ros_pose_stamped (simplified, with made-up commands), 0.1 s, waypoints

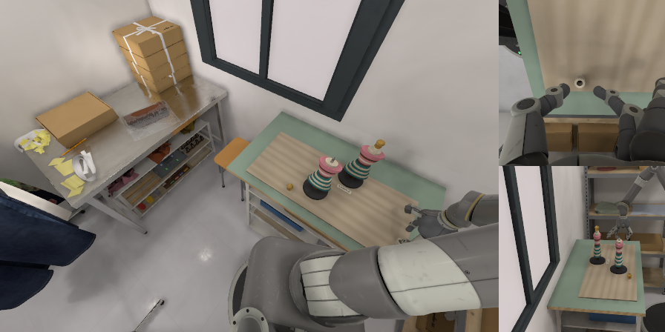R 321 -410 92, 0 1 -100, 88 -47 0, 43, tips 0 -34 176, 30 125 157, 0 32 178, -30 125 157. Base. Camera 10 170 869, 55 11 -83, 19 -98 0
pose: {position: {x: 0.3213, y: -0.4099, z: 0.0917}, orientation: {x: -0.857, y: -0.515, z: -0.002, w: 0.002}}
gripper: {position: 0.0426}
thumb: {thumb_x: 0.0000, thumb_y: -0.0342, thumb_z: 0.1758}
index: {index_x: 0.0303, index_y: 0.1246, index_z: 0.1569}
middle: {middle_x: 0.0000, middle_y: 0.0317, middle_z: 0.1777}
ring: {ring_x: -0.0303, ring_y: 0.1246, ring_z: 0.1568}
base: {forward: 0.0000, left: 0.0000, turn_left: 0.000}

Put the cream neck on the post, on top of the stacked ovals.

pose: {position: {x: 0.3149, y: -0.4147, z: 0.0776}, orientation: {x: -0.857, y: -0.515, z: 0.000, w: 0.000}}
gripper: {position: 0.0425}
thumb: {thumb_x: 0.0000, thumb_y: -0.0338, thumb_z: 0.1763}
index: {index_x: 0.0303, index_y: 0.1244, index_z: 0.1571}
middle: {middle_x: 0.0000, middle_y: 0.0312, middle_z: 0.1778}
ring: {ring_x: -0.0303, ring_y: 0.1244, ring_z: 0.1569}
base: {forward: 0.0000, left: 0.0000, turn_left: -0.001}
